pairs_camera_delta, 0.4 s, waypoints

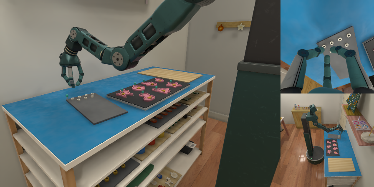R -337 -49 859, 1 94 34, 96 8 -26, 19, tips 0 -18 152, 16 9 153, -15 9 152. Base. Camera 1115, -1 -94 -34

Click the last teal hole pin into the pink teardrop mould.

position x=-34 y=+28 z=-12 rotation rx=-0.1 ry=+0.2 rz=+0.8 grip=-1 thumb thumb_x=+0 thumb_y=+0 thumb_z=+0 index index_x=+0 index_y=+0 index_z=+0 middle middle_x=+0 middle_y=+0 middle_z=+0 | base forward=+0 left=+0 turn_left=+0.0
